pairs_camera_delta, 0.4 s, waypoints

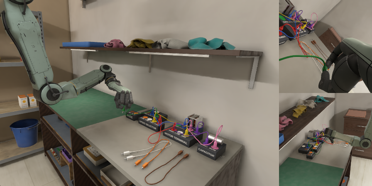R -85 93 923, 5 100 -8, 78 -9 -62, 0, tips 22 42 128, 24 68 130, 8 54 76, -13 52 67. Base. Camera 468, 3 -97 -25

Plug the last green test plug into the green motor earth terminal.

position x=+68 y=-64 z=+4 rotation rx=+17.3 ry=+18.0 rz=-10.9 thumb thumb_x=+2 thumb_y=+10 thumb_z=-5 index index_x=+2 index_y=-9 index_z=-4 middle middle_x=+0 middle_y=-1 middle_z=+1 ring ring_x=+0 ring_y=+0 ring_z=+0 | base forward=+0 left=+0 turn_left=+0.0
